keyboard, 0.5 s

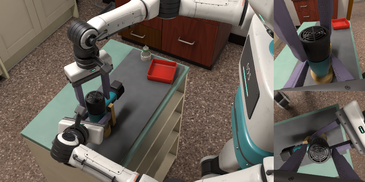R -155 761 631, -1 100 -2, -82 -2 -57, 73. L -155 835 632, 20 55 81, 97 1 -24, 59. Base. Camera 1721, -2 75 66, 100 3 0

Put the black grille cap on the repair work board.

R> s1 e55 l1 L> x10
